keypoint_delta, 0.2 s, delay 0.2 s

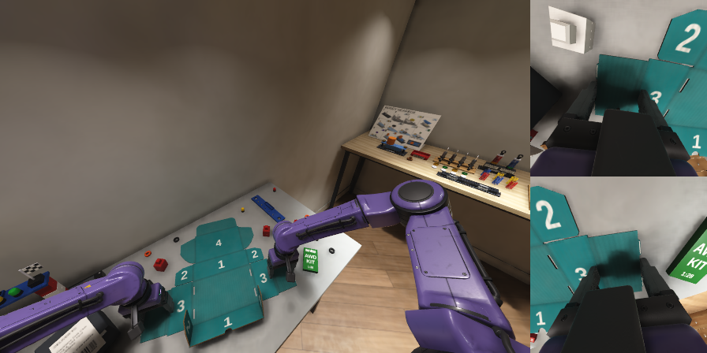R 59 675 334, -3 100 -1, 95 3 30, 74. L -344 675 204, 3 100 1, 95 -3 31, 75. Base. Camera 688, 0 58 81, 100 0 0

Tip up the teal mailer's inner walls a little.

R471495491553515516541478513 L529496510447516481458477486 B500500500
